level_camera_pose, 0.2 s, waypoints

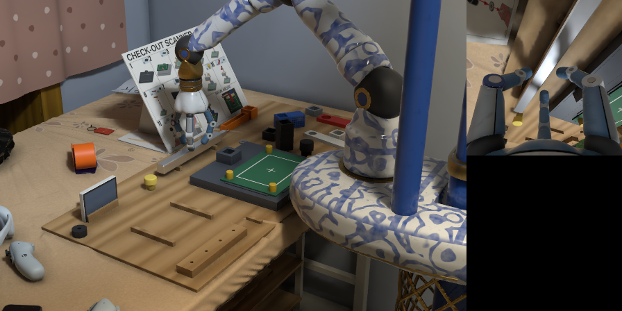R -113 765 1751, 0 100 0, 83 0 -56, 46, tips 0 -31 147, 27 15 147, -27 15 146. Base. Camera 829, 0 42 91, 100 1 0
R472691688500600500583500444046t500500500i500500500m500500500 B500500500

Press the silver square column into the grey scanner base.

R471696688500600500583500444042t500504500i498499500m502499500
